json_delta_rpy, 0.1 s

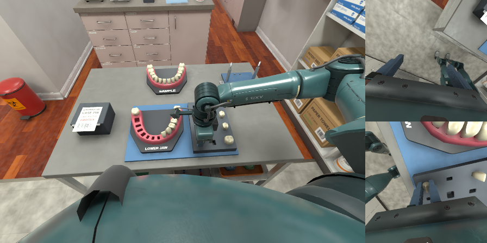R 370 -187 907, 0 0 -100, 96 -28 0, 16. L 366 443 1153, 0 0 -100, 0 -100 0, 110. Base. Head -20 52. Camera 100 -25 1408, 58 -21 -79, -34 -94 0

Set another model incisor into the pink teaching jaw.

{"right": {"position": {"x": 0.1, "y": 0.1, "z": 3.2}, "grip": 0.00}}
